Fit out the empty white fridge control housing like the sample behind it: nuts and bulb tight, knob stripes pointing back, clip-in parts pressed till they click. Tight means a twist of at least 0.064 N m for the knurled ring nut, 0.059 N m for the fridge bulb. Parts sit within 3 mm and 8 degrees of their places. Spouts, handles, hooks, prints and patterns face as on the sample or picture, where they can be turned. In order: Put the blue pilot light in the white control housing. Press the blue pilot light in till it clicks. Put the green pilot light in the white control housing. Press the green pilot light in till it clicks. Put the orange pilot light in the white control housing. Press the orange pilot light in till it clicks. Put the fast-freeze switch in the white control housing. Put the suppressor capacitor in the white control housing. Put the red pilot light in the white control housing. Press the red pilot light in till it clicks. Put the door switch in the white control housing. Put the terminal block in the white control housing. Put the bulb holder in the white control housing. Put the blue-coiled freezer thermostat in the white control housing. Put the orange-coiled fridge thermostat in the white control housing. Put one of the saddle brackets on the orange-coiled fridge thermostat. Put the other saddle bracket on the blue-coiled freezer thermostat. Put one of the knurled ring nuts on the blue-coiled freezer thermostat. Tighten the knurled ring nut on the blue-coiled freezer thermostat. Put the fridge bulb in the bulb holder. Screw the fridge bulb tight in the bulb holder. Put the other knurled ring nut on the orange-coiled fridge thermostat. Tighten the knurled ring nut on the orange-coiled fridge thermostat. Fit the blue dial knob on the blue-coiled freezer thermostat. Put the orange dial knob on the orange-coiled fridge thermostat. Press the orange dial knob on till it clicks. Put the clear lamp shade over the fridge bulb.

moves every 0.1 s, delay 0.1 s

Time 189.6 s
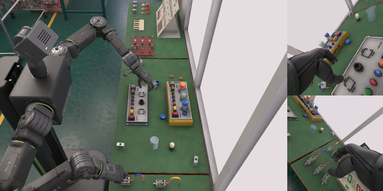C547 R477724351500600500597500525028t512519604i520559606m505560605r492534555l482533550e389699314 L505747498500600500404500529042t512489604i520434605m505433605r492466554l482467549e435688562

L516495531500453500500
L517497532500453500500e516496489
Re501499500 L518498532501454500500e520491486
L518501534501454500500e523483482
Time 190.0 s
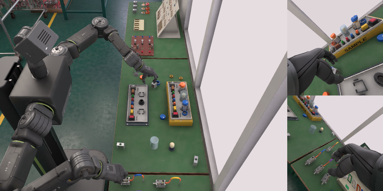C547 R477724351500600500597500525028t512519604i520559606m505560605r492534555l482533550e389700314 L512746509500600499404500472042t512489604i520434605m505433605r492466555l482467550e438688560

L518505535501456501500e525477478
L515511530501462500500e524479477
L511515522501471500500e520486480
L505512512501483500500e514494486
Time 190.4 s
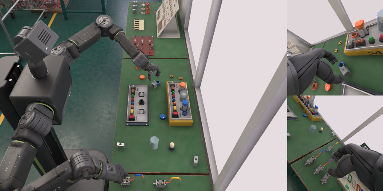C547 R477724351500600500597500525028t512519604i520559606m505560605r492534555l482533550e389699314 L518748520500600500430500429042t512489604i520434605m505433605r492466555l482467550e446682553

hold
hold
hold
L499500501500500500500
